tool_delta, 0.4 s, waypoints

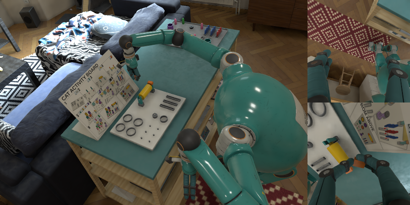R -248 978 1143, 0 100 1, -54 0 84, 13, tips 0 -19 145, 12 2 144, -12 20 147. L 7 916 477, 0 100 0, 18 0 98, 126, tips 0 75 145, 12 -74 147, -12 -74 147. Base. Camera 1923, -11 72 69, 99 14 0

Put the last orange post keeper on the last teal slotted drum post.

R525444492500501453487t500511496i500499500m500484494 L500500500 B500500500
